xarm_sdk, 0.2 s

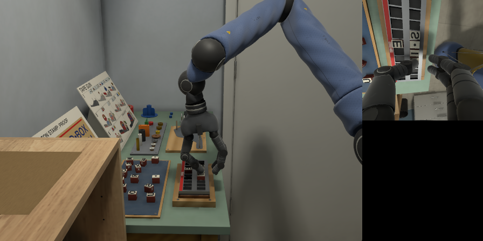R 482 -495 81, -16 6 -99, -91 37 17, 22, tips 0 -21 174, 15 23 178, -15 23 178. Base. Camera 875 383 523, -32 -90 -29, -94 34 -1
arm.set_servo_cartesian([481.6, -494.8, 81.4, 170.1, -0.1, -112.2])
arm.set_gripper_position(123)
arm.move_thumb(0.0, -21.2, 174.5)
arm.move_index(15.2, 23.3, 177.7)
arm.move_middle(-15.2, 23.5, 177.8)
base.move(0.0, 0.0, 0.0)

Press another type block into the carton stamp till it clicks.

arm.set_servo_cartesian([481.0, -494.9, 82.4, 169.8, 0.1, -113.7])
arm.set_gripper_position(173)
arm.move_thumb(0.0, -29.6, 178.4)
arm.move_index(15.2, 22.6, 177.7)
arm.move_middle(-15.2, 23.2, 177.8)
base.move(0.1, -0.1, 0.0)
